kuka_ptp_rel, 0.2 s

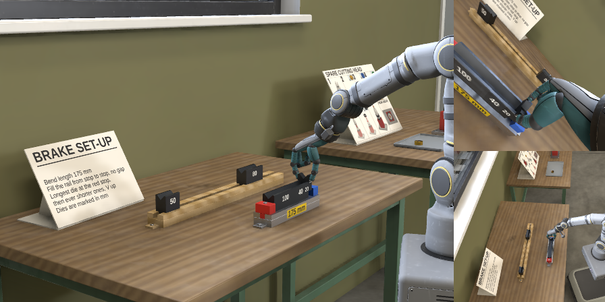R joints 52 -5 22 125 17 24 -22, 421 -174 942, -1 1 -100, 93 -37 -1, 16, tips 12 19 104, 13 58 105, 6 37 53. Torso joints 475. Base. Camera 158 1528 1358, 26 -94 -20, -96 -26 0

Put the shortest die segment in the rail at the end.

PTP_REL {A1 -0.16, A2 0.87, A3 -0.10, A4 0.64, A5 0.23, A6 -1.45, A7 -0.50}
GRIP(1.0)
